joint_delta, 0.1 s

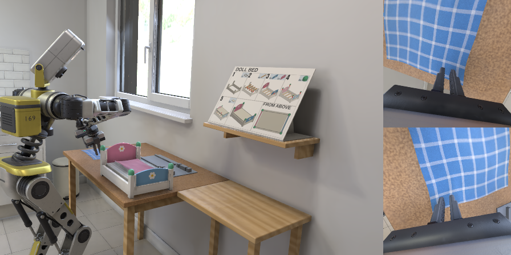R joints 88 0 -113 94 -113 69 30, 409 65 35, 31 2 -95, 91 -31 29, 13. L joints 85 58 -108 103 -101 52 -60, 469 242 35, 24 -19 -95, -91 30 -29, 13. Torso joints 366. Base. Camera -753 -1443 547, 80 57 -18, 59 -81 6

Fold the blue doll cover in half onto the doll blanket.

R491528510451555464412512 L507432496407571531454511 T508 B500500500
